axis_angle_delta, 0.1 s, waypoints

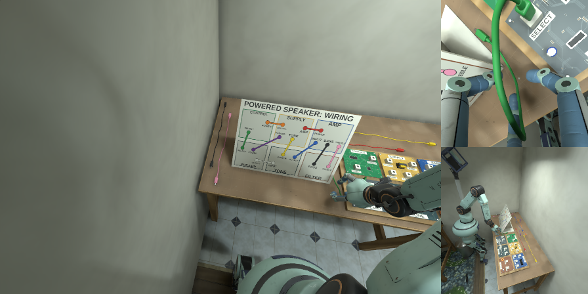R 373 -187 52, 42 8 -91, -89 -16 -43, 40, tips 0 -28 147, 24 14 147, -24 14 147. Base. Camera 37 224 754, 53 11 -84, 20 -98 0

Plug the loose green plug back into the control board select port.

position: 0.2 0.0 -0.2; rotation: -0.59 -0.75 -0.31 0.1; thumb: 0.0 0.0 0.0; index: 0.0 0.0 0.0; middle: 0.0 0.0 0.0
base: 0.0 0.0 0.0
